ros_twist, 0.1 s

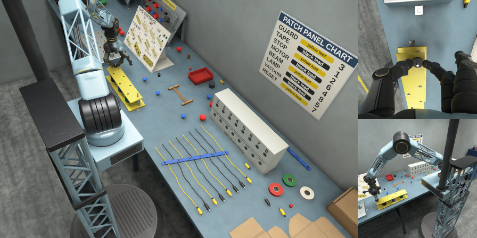R 407 658 107, 0 0 -100, 99 -15 0, 22, tips 0 -23 175, 30 99 175, 0 22 178, -30 94 176. Base. Camera -128 -698 1228, 41 51 -76, 82 -57 6

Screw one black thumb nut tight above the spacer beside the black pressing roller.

twist: {linear: {x: 0.000, y: 0.000, z: 0.000}, angular: {x: 0.02, y: -0.01, z: -1.82}}
gripper: {position: 0.007}
thumb: {thumb_x: 0.000, thumb_y: 0.000, thumb_z: 0.000}
index: {index_x: 0.000, index_y: 0.000, index_z: 0.000}
middle: {middle_x: 0.000, middle_y: 0.000, middle_z: 0.000}
ring: {ring_x: 0.000, ring_y: 0.000, ring_z: 0.000}
cmd_vel: {linear: {x: 0.000, y: 0.000}, angular: {z: 0.00}}
